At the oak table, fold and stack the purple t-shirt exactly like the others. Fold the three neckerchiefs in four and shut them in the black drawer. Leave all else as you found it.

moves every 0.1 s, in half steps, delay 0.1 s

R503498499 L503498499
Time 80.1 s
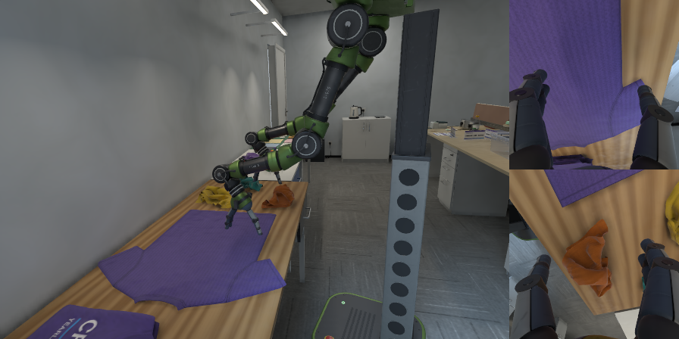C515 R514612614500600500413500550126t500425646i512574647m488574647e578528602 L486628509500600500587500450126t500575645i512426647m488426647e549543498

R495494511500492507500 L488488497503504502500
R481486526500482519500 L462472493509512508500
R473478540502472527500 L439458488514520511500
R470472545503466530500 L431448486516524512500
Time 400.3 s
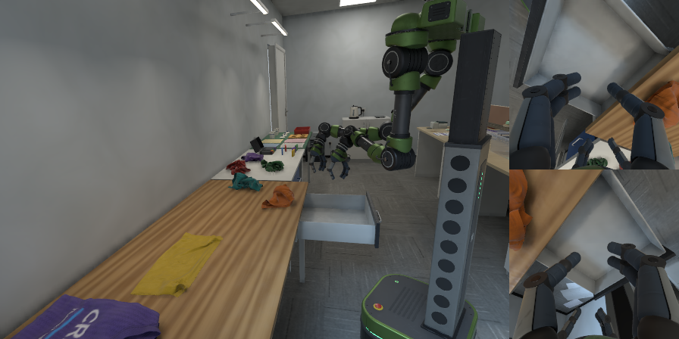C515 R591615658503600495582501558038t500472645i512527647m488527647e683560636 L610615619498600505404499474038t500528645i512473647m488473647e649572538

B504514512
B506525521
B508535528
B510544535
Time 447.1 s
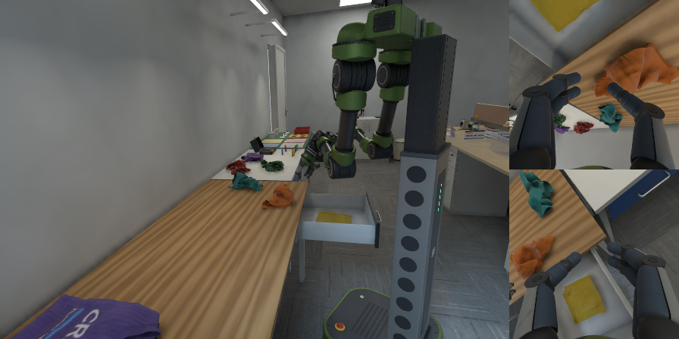C515 R592602698440576523561525575038t500472646i512527647m488527647e646580614 L553616628483592534420507441038t500528645i512473647m488473647e580578532

B540538559
B534533551
B528526541
B521518530
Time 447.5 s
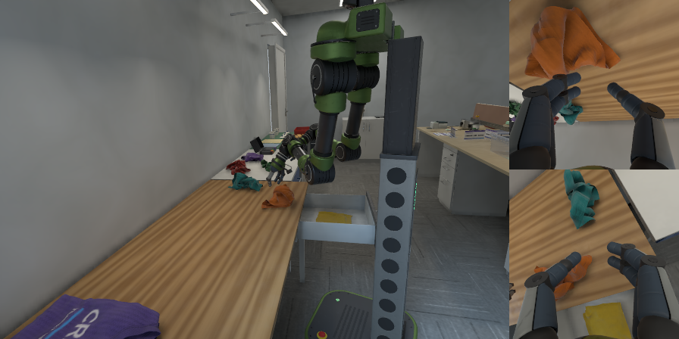C515 R543602685437577513547525585038t500472646i512527647m488527647e613580612 L516616610478592531431507428038t500528645i512473647m488473647e561578521

B512511518
hold
hold
hold
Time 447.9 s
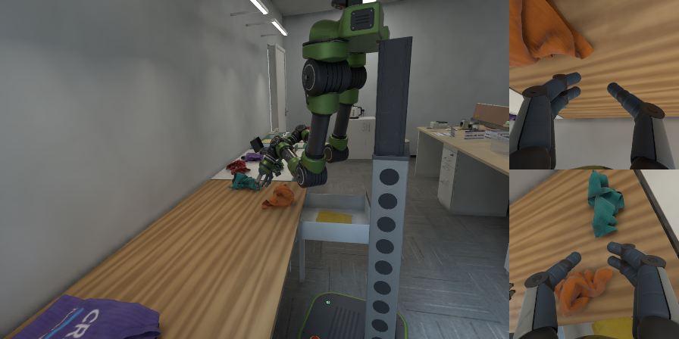C515 R530601680436577510543525587038t500472646i512527647m488527647e606580611 L507616603476592530434507425038t500528645i512473647m488473647e557578519

hold
hold
hold
hold
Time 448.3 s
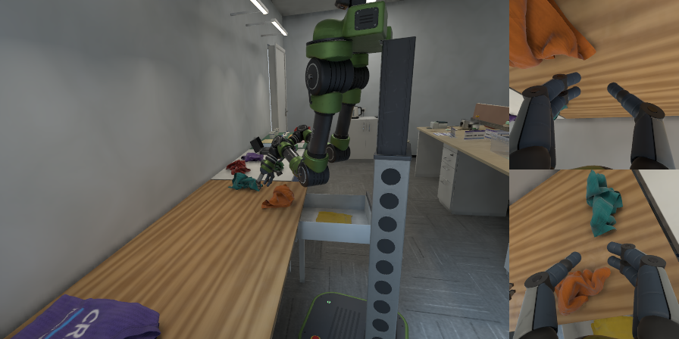C515 R531601681436576510543525587038t500472646i512527647m488527647e606580611 L508616604476592530434507425038t500528645i512473647m488473647e557578519

hold
hold
L500516500494498494500
L496536502487498490500
